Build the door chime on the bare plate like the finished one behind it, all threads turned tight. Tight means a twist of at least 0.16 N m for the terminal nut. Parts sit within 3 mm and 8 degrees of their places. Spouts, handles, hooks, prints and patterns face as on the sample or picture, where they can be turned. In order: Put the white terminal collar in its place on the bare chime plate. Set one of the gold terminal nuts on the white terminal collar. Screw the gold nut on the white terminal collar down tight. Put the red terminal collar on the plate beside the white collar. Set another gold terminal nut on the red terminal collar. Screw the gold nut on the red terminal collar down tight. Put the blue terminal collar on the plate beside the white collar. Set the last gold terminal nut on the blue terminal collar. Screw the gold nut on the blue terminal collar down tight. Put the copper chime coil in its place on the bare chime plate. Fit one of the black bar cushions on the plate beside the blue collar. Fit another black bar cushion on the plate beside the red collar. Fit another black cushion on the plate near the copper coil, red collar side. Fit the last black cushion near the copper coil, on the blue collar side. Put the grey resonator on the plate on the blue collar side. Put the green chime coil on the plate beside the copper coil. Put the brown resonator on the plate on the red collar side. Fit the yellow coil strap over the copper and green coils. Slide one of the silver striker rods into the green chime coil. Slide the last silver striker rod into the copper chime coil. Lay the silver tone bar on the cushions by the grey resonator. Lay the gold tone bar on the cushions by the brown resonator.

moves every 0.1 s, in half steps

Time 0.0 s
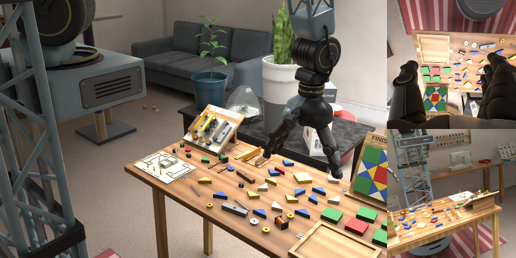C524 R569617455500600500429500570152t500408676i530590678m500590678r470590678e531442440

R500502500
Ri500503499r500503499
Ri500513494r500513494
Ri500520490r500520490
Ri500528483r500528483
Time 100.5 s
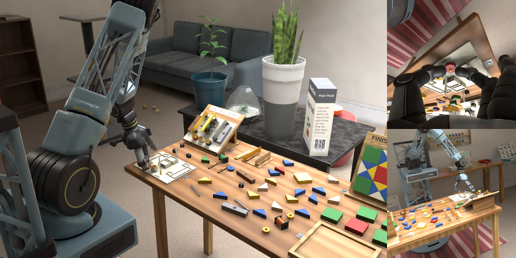C524 R450683567528596506491497600017t500477658i530610668m500517660r470611668e463525503

hold
hold
R500502500r500505496
Rt500501500m500499500r500502499
Rt500499500m500501500r500501500
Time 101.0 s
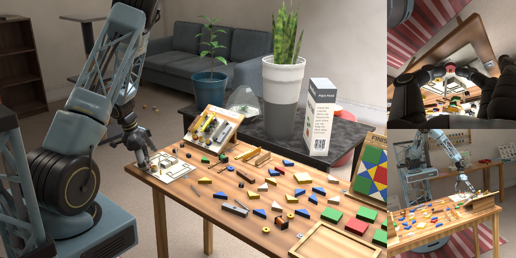C524 R450684567528596506491497600017t500477658i530610668m500517660r470611668e463526504

hold
Rt500498500
Rt500497500i500503498m500504500r500503498
Rt500495500i500509494m500507500r500508494
Rt500495500i500511492m500508500r500511492
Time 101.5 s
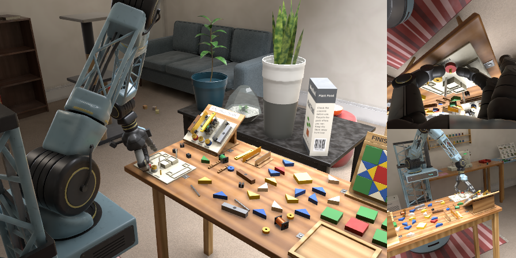C524 R450684567528596506491497600024t500474658i530614666m500521660r470614666e463526504

Rt500497500i500510493r500509492
Ri500506495r500505495
Ri500504497r500505496
Rr500503497
Rr500506494
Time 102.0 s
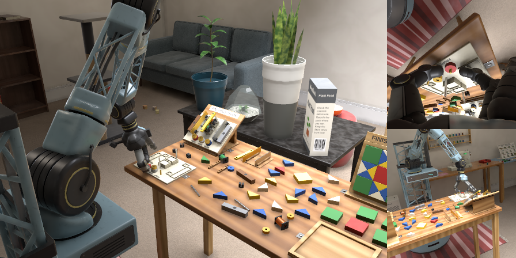C524 R450684567528596506491497600033t500471658i530625657m500527660r470619662e463526504

Rr500505496
Rr500508493e490484487
Rr500505496e477480488
Rr500503497e470476489
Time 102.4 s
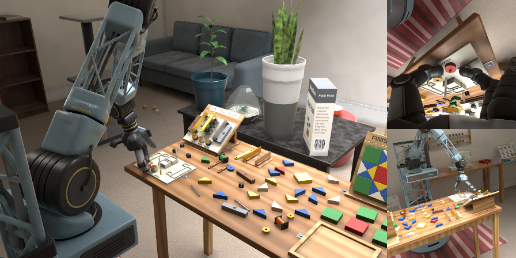C524 R450684567528596506491497600033t500471658i530625657m500527660r470624658e461525504

R501500498t500501500m500499500e471476487
R502482495t500502499m500497499r500499500e479468473
R505460489t500501500m500499500r500501499
R517434477t500501500
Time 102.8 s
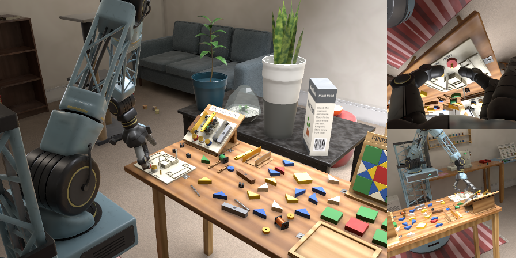C524 R451679565528596506491496600030t500472658i530625657m500525660r470624657e456521501

R534420463
R566434450500498504500
R591462442499496508500
R610488439499494508500e556468413
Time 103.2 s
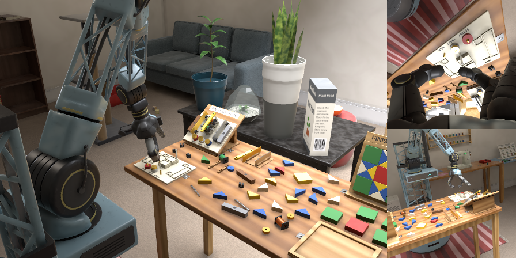C524 R465667555525597506489496599030t500472658i530625657m500525660r470625656e460510485

R614498439499494508500
R612502440499496506500
R611502442499496506500
R607502440499496506500e532484431
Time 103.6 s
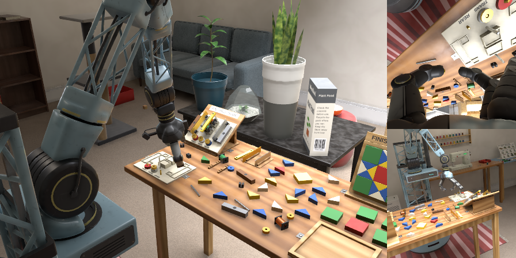C524 R487667543520598507485496599030t500472658i530625657m500525660r470625657e472508472

R611500437499494506500e515480441
R612502440499494506500e501480452
R612502440499494506500e502484460
R611506435499496508500e512492462
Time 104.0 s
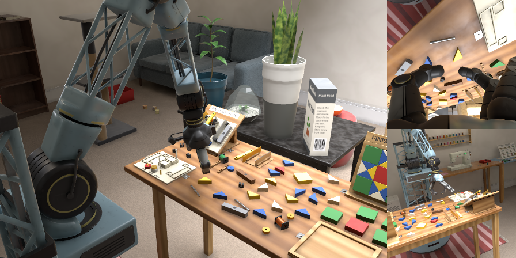C524 R506667533515599508482495598030t500472658i530625657m500525660r470625657e475506464

R610510433499496506500e517496466
R606516433499494506500e522502470
R600520431499494506500e532506468
R599520430499494506500e548510456
